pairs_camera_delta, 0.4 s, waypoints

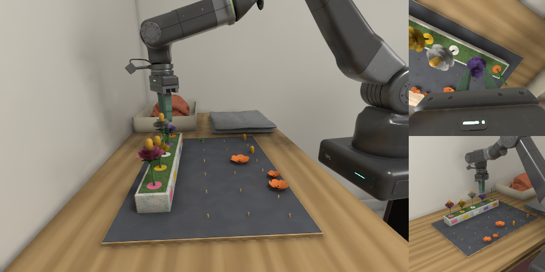R -119 -65 681, 4 94 33, -52 -26 81, 29. Camera 309, -3 -95 -33

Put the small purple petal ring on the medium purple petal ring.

position x=+0 y=+3 z=+0 rotation rx=-0.1 ry=-0.1 rz=+0.4 grip=-1
